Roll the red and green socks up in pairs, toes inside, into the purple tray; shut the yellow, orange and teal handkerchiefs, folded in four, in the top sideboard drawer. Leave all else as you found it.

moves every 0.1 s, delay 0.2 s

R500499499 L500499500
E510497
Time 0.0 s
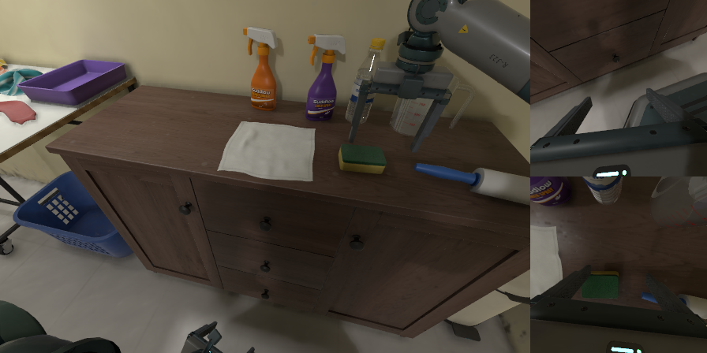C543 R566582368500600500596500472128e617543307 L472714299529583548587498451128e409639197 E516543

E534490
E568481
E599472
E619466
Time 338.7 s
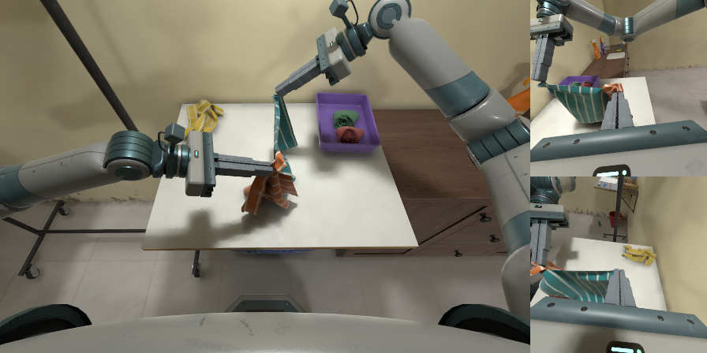C556 R505596382424565504505499600001e612585324 L500606328591538516518500402002e358594296 E500556

hold
hold
hold
hold
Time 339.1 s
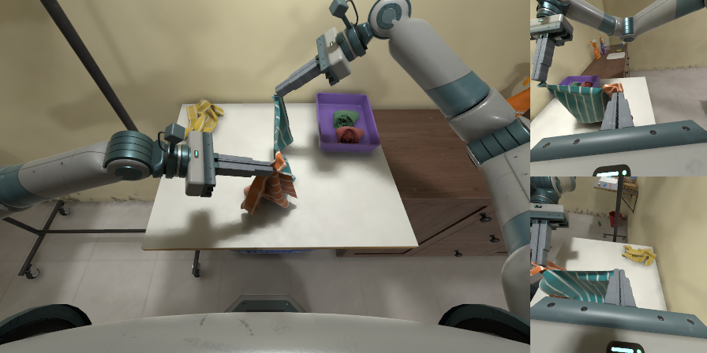C556 R505596382424565504504499600001e612585324 L500606328591538516518500402002e358594296 E500556

hold
hold
hold
hold
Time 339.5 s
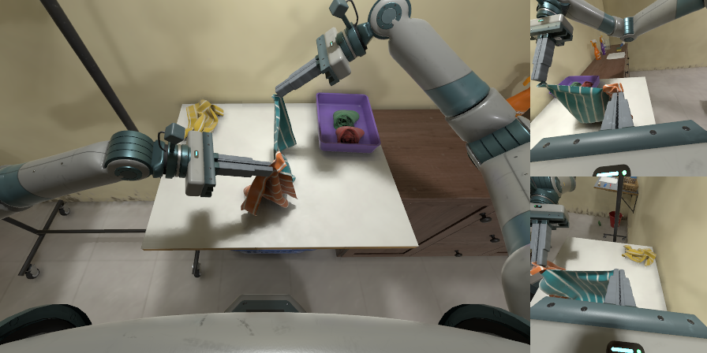C556 R505596382424565504504499600001e612585324 L500606328591538516518500402002e358594296 E500556

hold
hold
hold
hold
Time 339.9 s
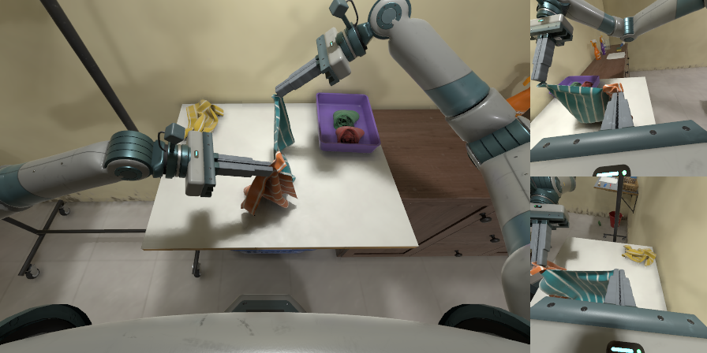C556 R505596382424565504504499600001e612585324 L500606328591538516518500402002e358594296 E500556

hold
hold
hold
hold
hold
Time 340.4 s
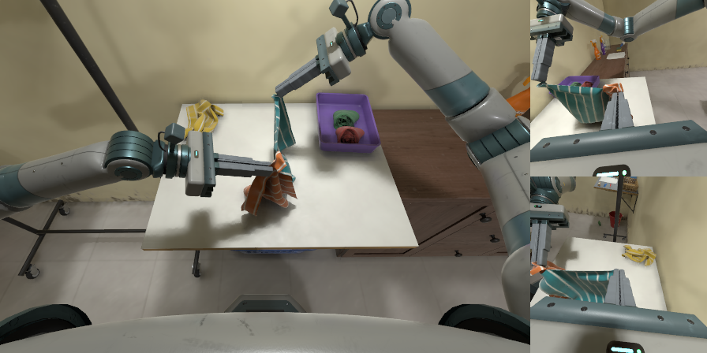C556 R505596382424565504504499600001e612585324 L500606328591538516518500402002e358594296 E500556

hold
hold
hold
R500499500
R500499502
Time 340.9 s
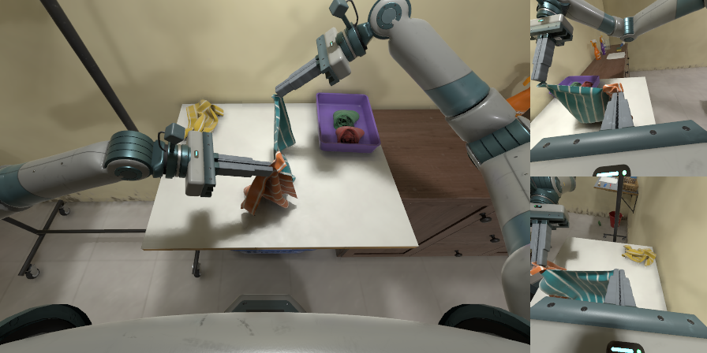C556 R505596382424565504504499600001e612585324 L500606328591538516518500402002e358594296 E500556

R500499504
R500499505
R500499506
R500499506
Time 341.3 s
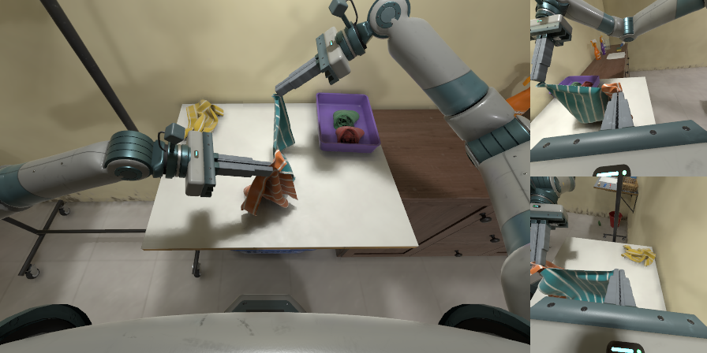C556 R505596383424565504504499600001e611585324 L500606328591538516518500402002e358594296 E500556

R501499506
R501499506
R501499507
R500499507
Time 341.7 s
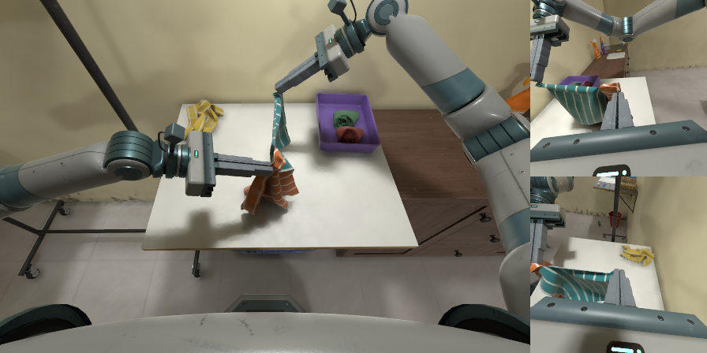C556 R505596385424565504504500600001e610584325 L500606328591538516518500402002e358594296 E500556

R500499507
R500499506
R500498506
R500498507
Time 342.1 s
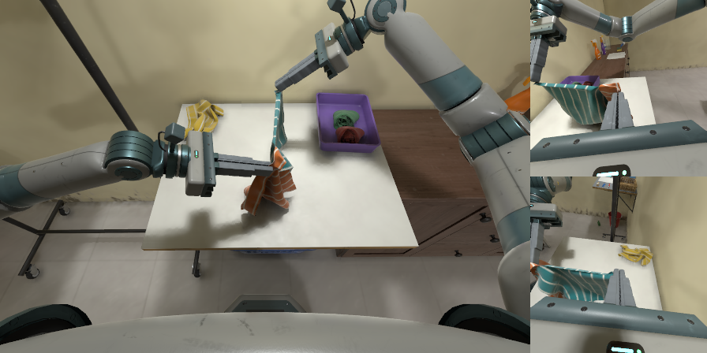C556 R505596388424565503504500600000e609584326 L500606329591538517518500402002e358594296 E500556

R501498508
R501498508
R501498508 L501499497
R501498508
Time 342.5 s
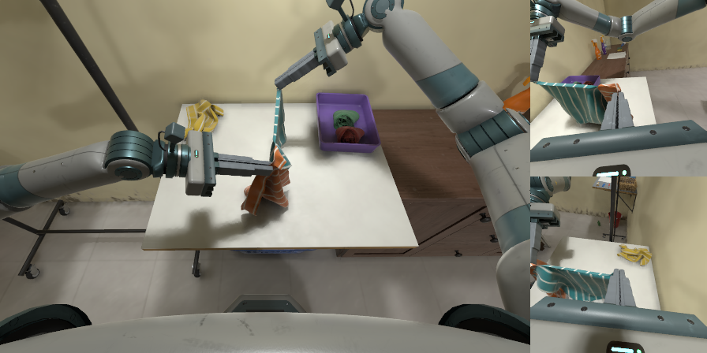C556 R505596390424565503504500600000e607583327 L500606329591538517519500402002e358595296 E500556

R501498508
R501498509
R501498510
R501498510
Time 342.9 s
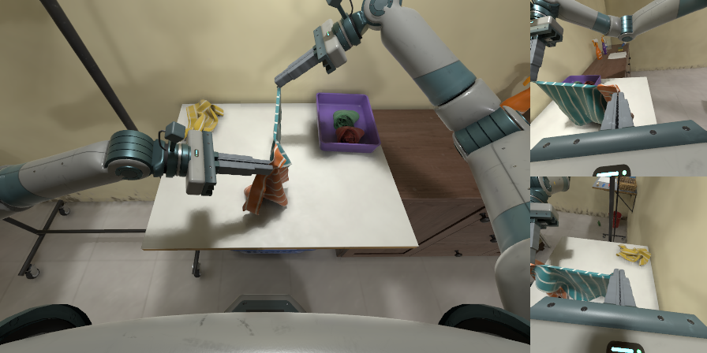C556 R505596392424565502503501600000e606583328 L500606330591538518519500402002e358595296 E500556

R501498510
R502498511
R502498512
R502498512
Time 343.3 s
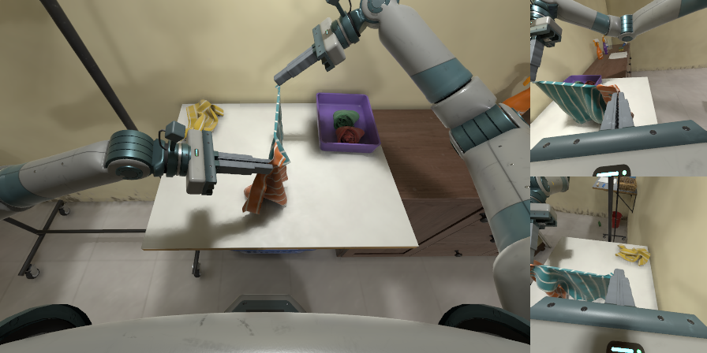C556 R505596394424565501503501600000e604582330 L500606330591538518520500402003e358595296 E500556

R502498513
R502497513
R502497514
R503497514
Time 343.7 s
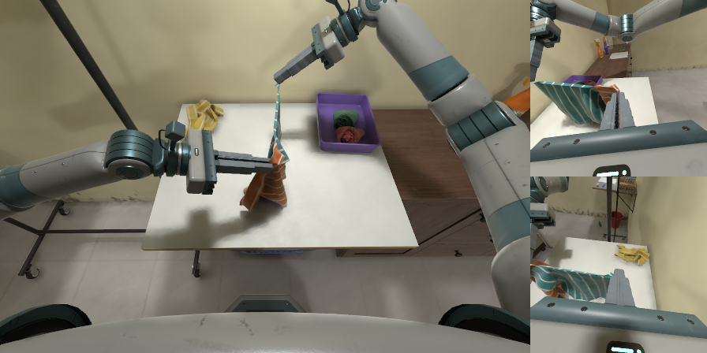C556 R505596396424565500502502600000e602582331 L500606331591538519521500402005e358595296 E500556

R503497515
R504497515503503501500
R503497516
R504497516 L502500486
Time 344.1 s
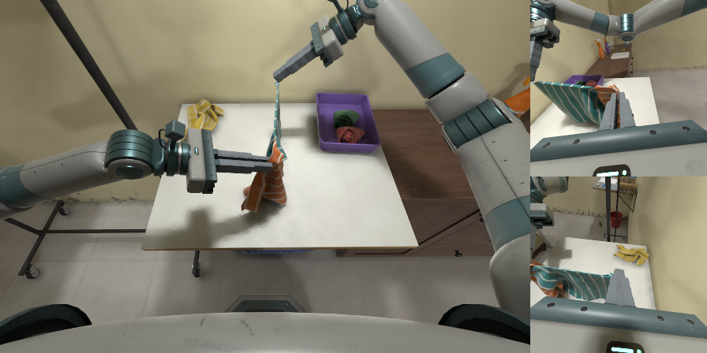C556 R504596398424565499502503600000e600581332 L500606332590538520522500402006e358595296 E500556

R503496517
R504496518
R504496518
R505496519e498493503
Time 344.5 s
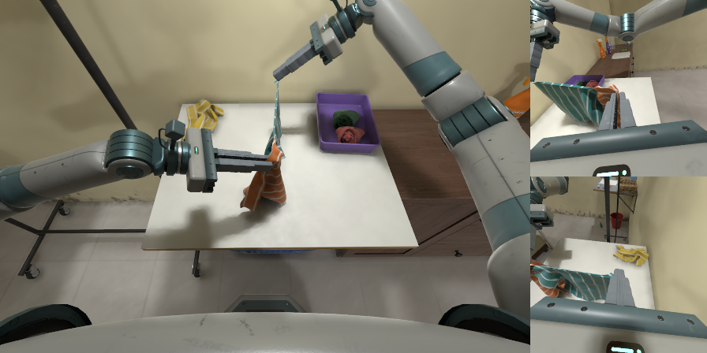C556 R504596400423564498501504600000e598581333 L499606332590538521523500403007e358595296 E500556

R505496518
R501499498500500500500 L501499498500500500500
R500499496
hold
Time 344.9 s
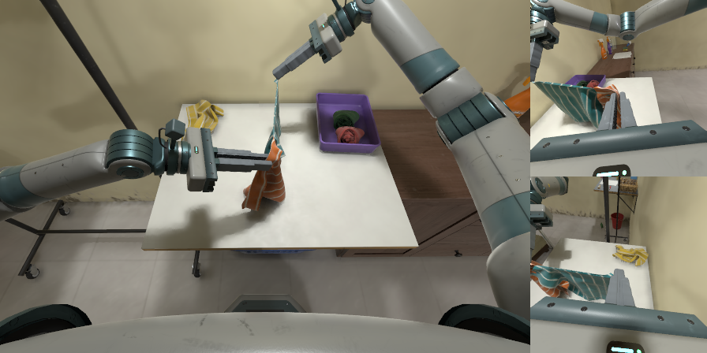C556 R504596401424564496500506600000e597579334 L499606334590538523524501403007e359596296 E500556

hold
hold
hold
hold
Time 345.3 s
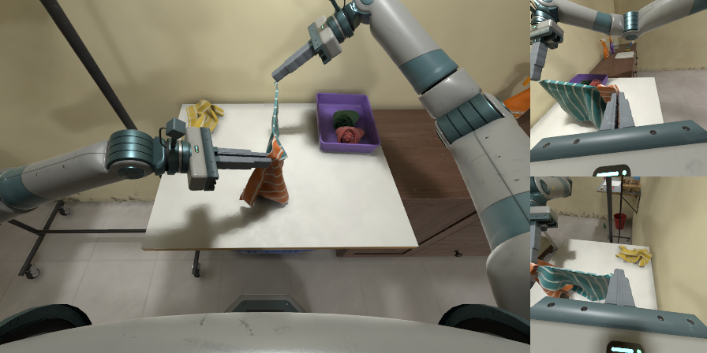C556 R504597399424564494499507600000e597580333 L499606334589538524526501403004e359597296 E500556

hold
hold
R502497504503502500500
hold
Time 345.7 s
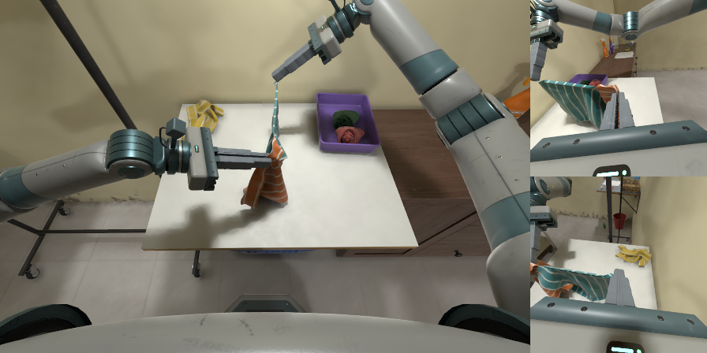C556 R504597399424564495499507600000e597580333 L499606334590538524525500403004e359597296 E500556

hold
hold
hold
hold
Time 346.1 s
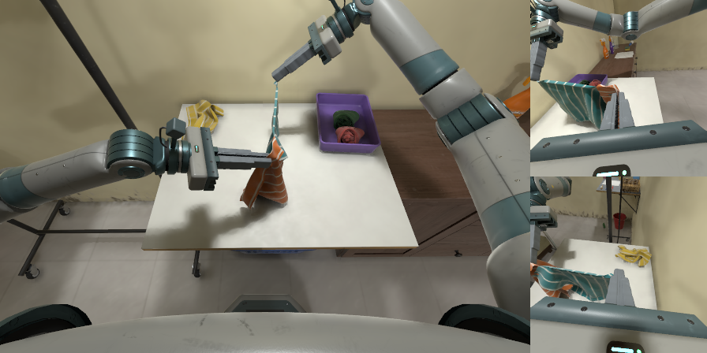C556 R504597399424564495499507600000e598580333 L499606334590538524525500403004e359597296 E500556

hold
hold
hold
hold
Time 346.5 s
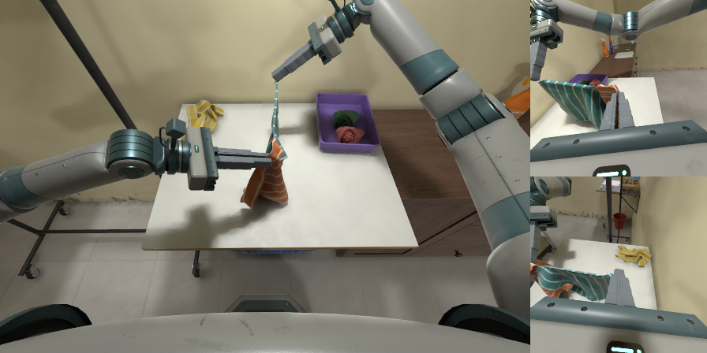C556 R504597399424564495499507600000e598580333 L499606334590538524525500403004e359596296 E500556

hold
hold
hold
hold
hold
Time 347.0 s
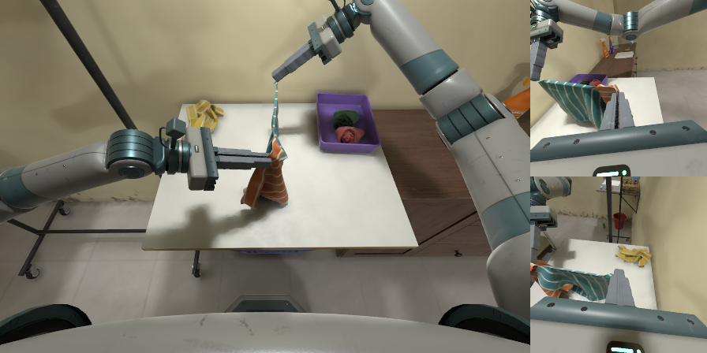C556 R504597399424564495499507600000e598580333 L499606334590538524525500403004e359596296 E500556

hold
hold
hold
hold
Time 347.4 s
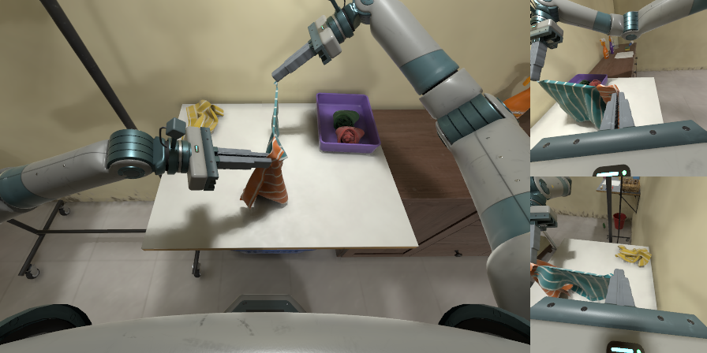C556 R504597399424564495499507600000e598580333 L499606334590538524525500403004e359596296 E500556

hold
hold
hold
hold
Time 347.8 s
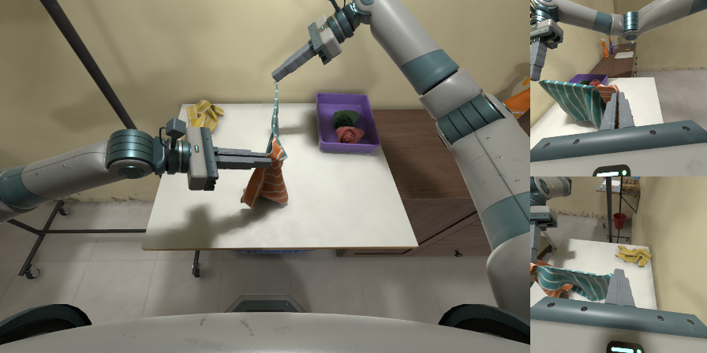C556 R504597399424564495499507600000e598580333 L499606334590538524525500403004e359596296 E500556

hold
hold
hold
hold
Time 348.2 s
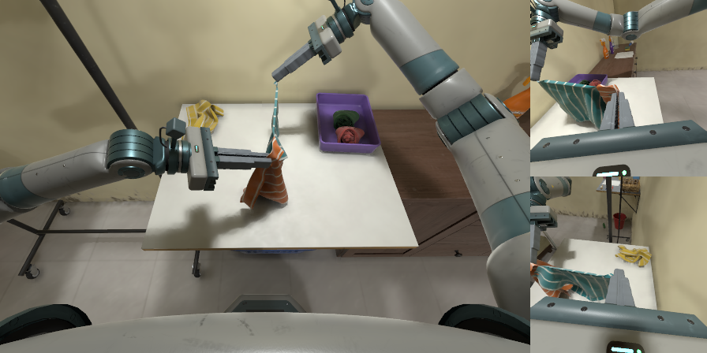C556 R504597399424564495499507600000e598580333 L499606334590538524525500403004e359596296 E500556

R503498505
R503498507503502500500
R503497510504503500500
R503497512
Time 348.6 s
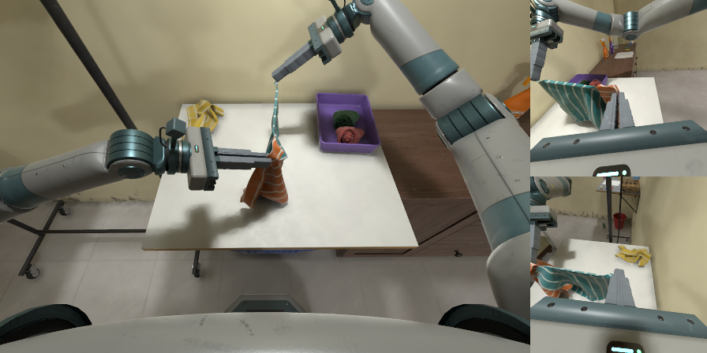C556 R504597399424564495499506600000e598580333 L499606334590538524526500403004e359596296 E500556

R503496513504503500500
R503496514505503500500
R503496514505504500500
R504497515505504500500
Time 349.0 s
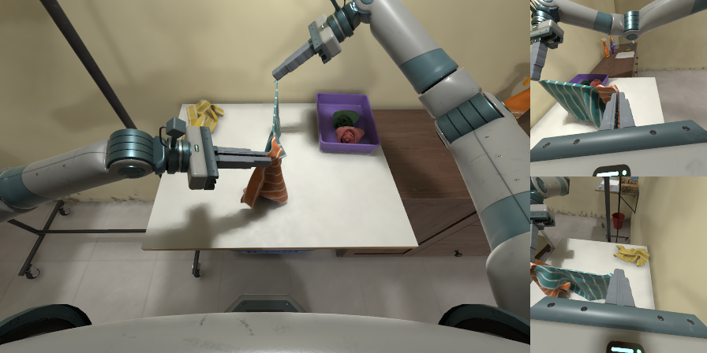C556 R504596401424565496500505600000e597579334 L499606335589538525526501404005e359597296 E500556

R504497516505504500500
R504496517506504500500
R504496517
R505496518506505500500
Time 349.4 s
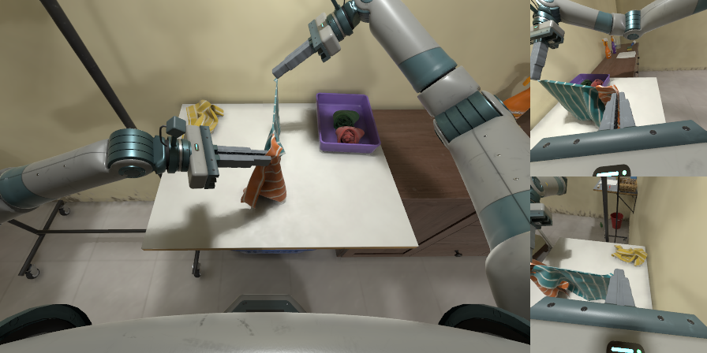C556 R504596403424564498501504600000e596579334 L499606336589537526528501404006e359597296 E500556

R506496519507505500500
R506496520507506500500
R506495520
hold
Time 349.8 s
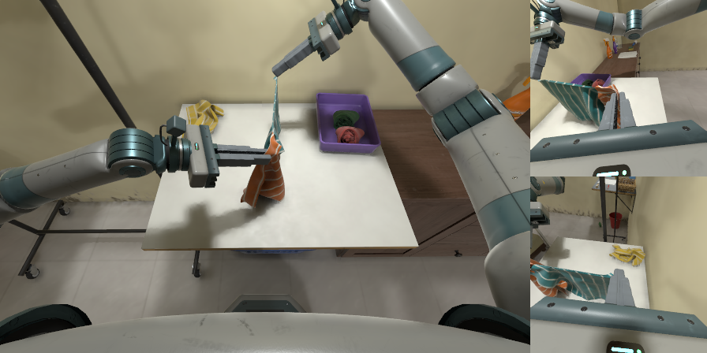C556 R504596406424565499502503600000e595579335 L499606337589537527529501404007e359597296 E500556

R506495516507505501500
hold
hold
hold
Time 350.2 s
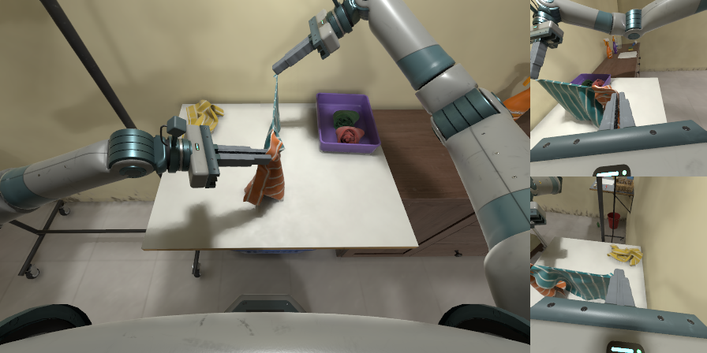C556 R504596407423564501502502600000e595579335 L499606336589537526528501404006e359597295 E500556

hold
hold
hold
hold
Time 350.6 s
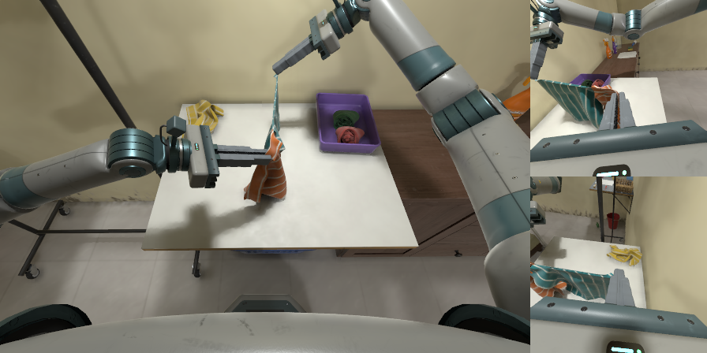C556 R504596407423564501502501600000e595579335 L499606336589537526528501404006e359597296 E500556

hold
hold
hold
hold
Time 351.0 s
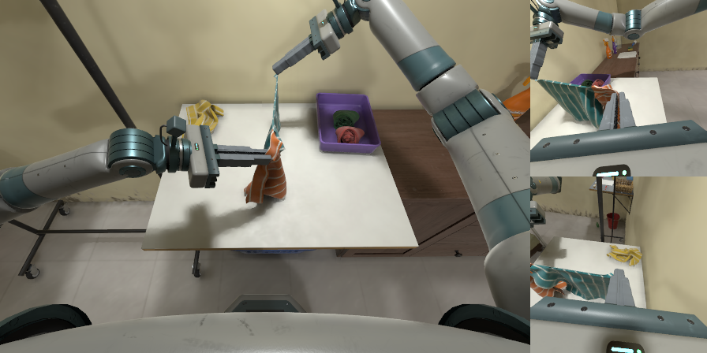C556 R504596407423564501502501600000e595579335 L499606336589537526528501404006e359597296 E500556

hold
hold
hold
hold
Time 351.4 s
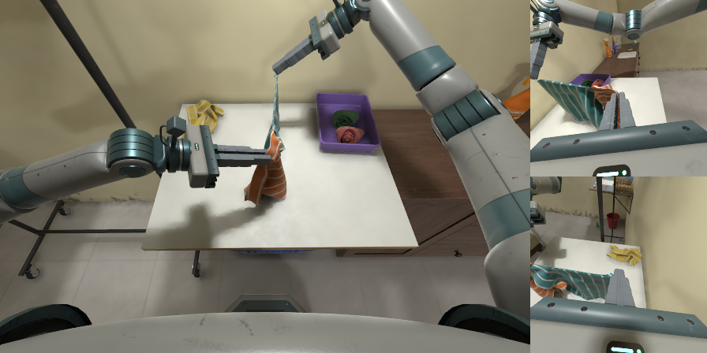C556 R504596407423564501502501600000e595579335 L499606336589537526528501404006e359597296 E500556

hold
hold
hold
hold
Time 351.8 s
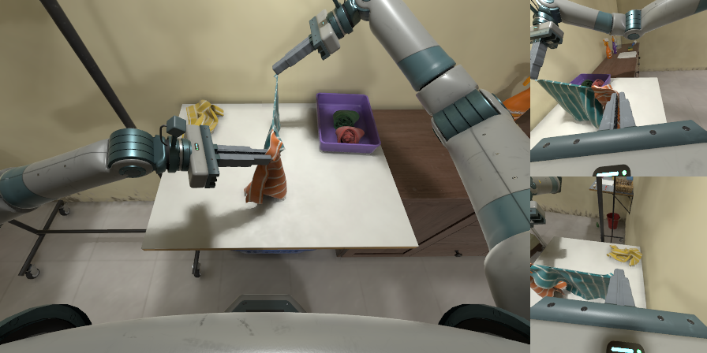C556 R504596407423564501502501600000e595579335 L499606336589537526528501404006e359597296 E500556

hold
hold
hold
hold
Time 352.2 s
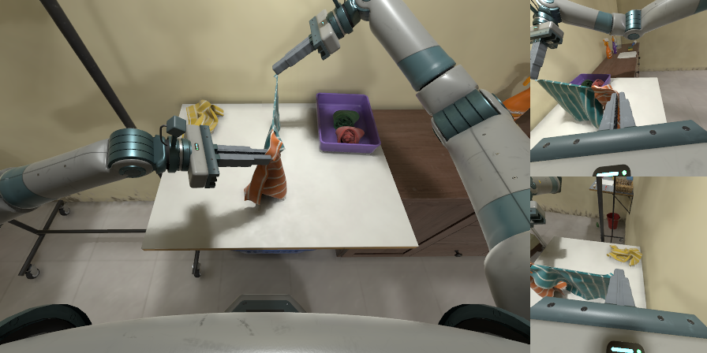C556 R504596407423564501502501600000e595579335 L499606336589537526528501404006e359597296 E500556

hold
hold
hold
hold
hold
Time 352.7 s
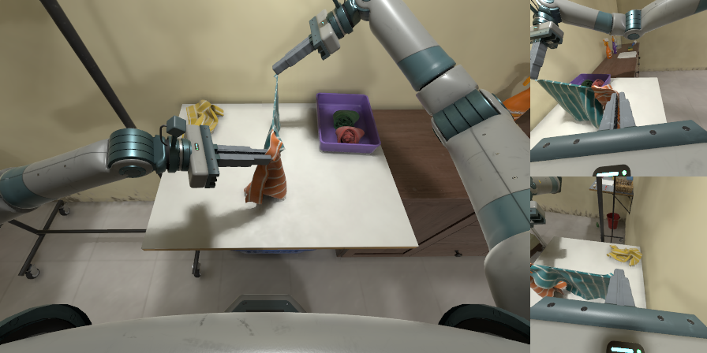C556 R504596407423564501502501600000e595579335 L499606336589537526528501404006e359597296 E500556

hold
hold
hold
hold
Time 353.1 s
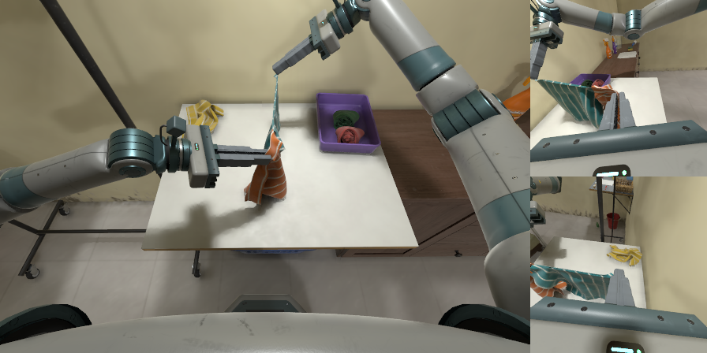C556 R504596407423564501502501600000e595579335 L499606336589537526528501404006e359597296 E500556

hold
R504496511 L502499483
R504496506505505499500 L501494485499505503500
R504495500506506499500 L499487487497504506500
R504494491506508498500 L496477491496503511500
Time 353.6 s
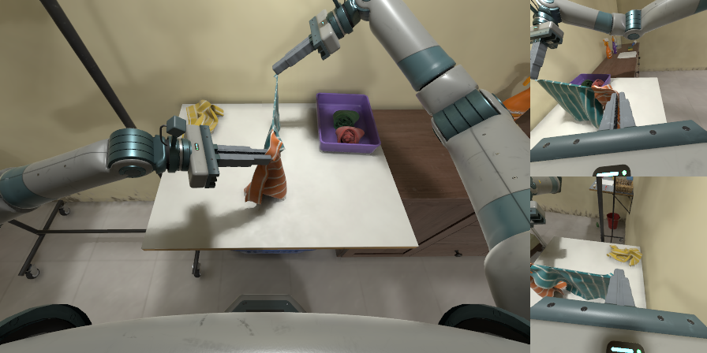C556 R504596407423564501503501600000e595579334 L499605336589537526528501404006e359597296 E500556

R504494483506509497500 L493470497495501515500
R503493476506510497500 L491467506495498517500
R503493472506511496500 L489468515496494517500
R503493472505512496500 L488471525497490516500
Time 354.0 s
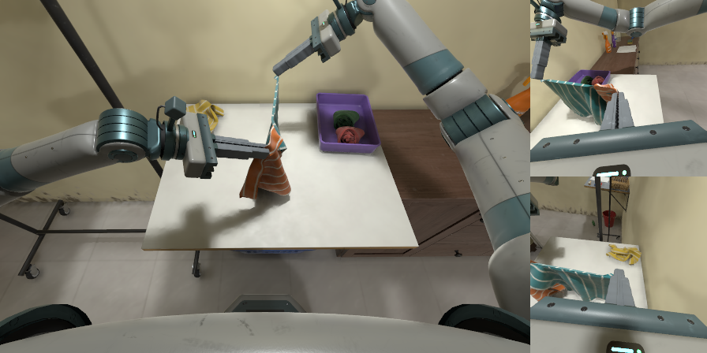C556 R505595402425566509510498600000e603580331 L497598337583550525529500404002e362585306 E500556

R504491475505513495500 L488473533499487515500
R508491487505513494500 L489477538500486514500
R513491499505513493500 L489480541501485513500
R518493512505513492500 L490483542501484512500
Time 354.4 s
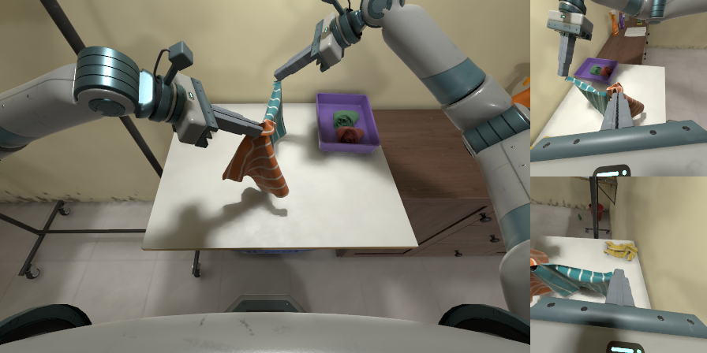C556 R506592394432569524524491597000e611580326 L493588346569565532540503408002e368571318 E500556

R522493521505513492500 L492485543501485512500
R524493526505512493500 L494488544501485512500
R525494528505511493500 L496491544501486512500
R523496529505511493500 L498493544501487510500
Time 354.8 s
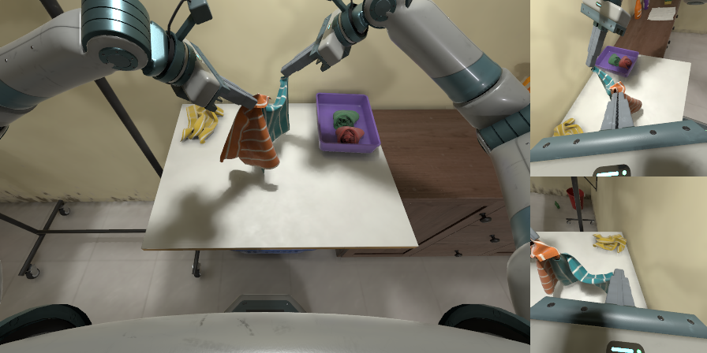C556 R512590398443573538538482591000e613575327 L490583361552574543554511417002e377561327 E500556

R521496530505510492500 L500495544501489509500
R519498531504509493500 L500495544501491507500
R517497532504508493500 L501496544501491506500e526487514
R516498532503507493500 L501496543501491506500e526488513
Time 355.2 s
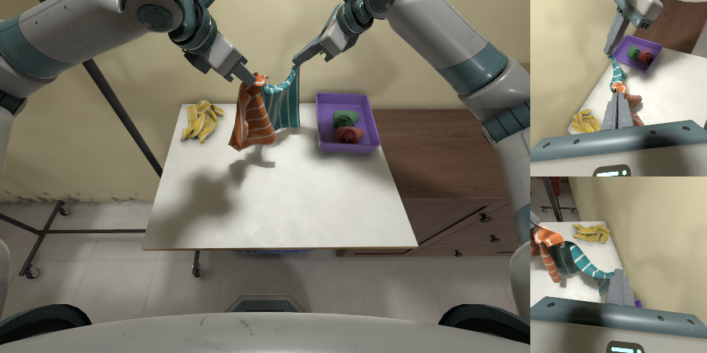C556 R520589409455575549547474584000e611572328 L489581377536579550564518425002e387555334 E500556

R515499532503506494500 L502496543501491506500e527487513
R514499533503506494500 L503497543501492506500
R512501531503506494500 L503499542501492505500
R509499527503505495500 L503498536501493504500
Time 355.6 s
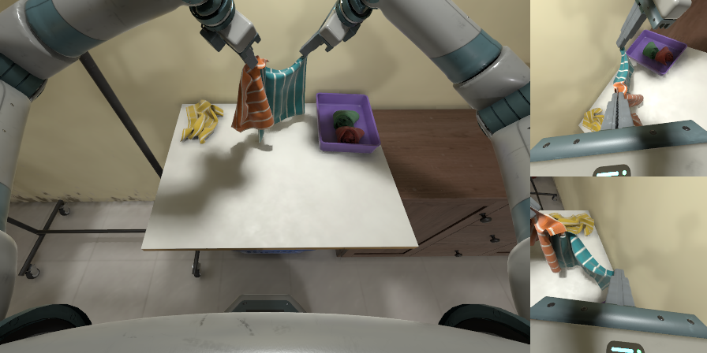C556 R526589420465576554551467579000e607569331 L490580393524581553570523432002e396550338 E500556

R507499521503504496500 L501498527501495503500
R503499511502503498500 L501498515501497502500
R501499504
hold
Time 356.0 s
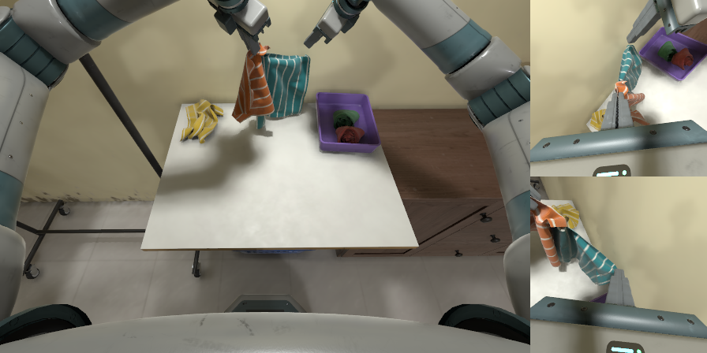C556 R529589430472577558554462575000e603566333 L490580405516582554574527438002e403548340 E500556

R500499499
L499499499500500500500
hold
hold
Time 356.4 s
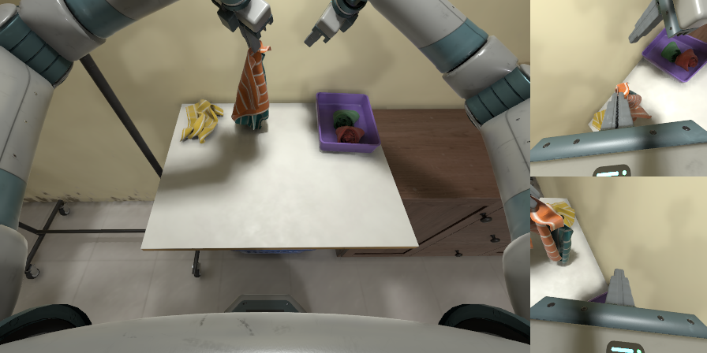C556 R529589431473576559554461575000e603567334 L491579406515582555574528439002e404548341 E500556

hold
hold
hold
hold
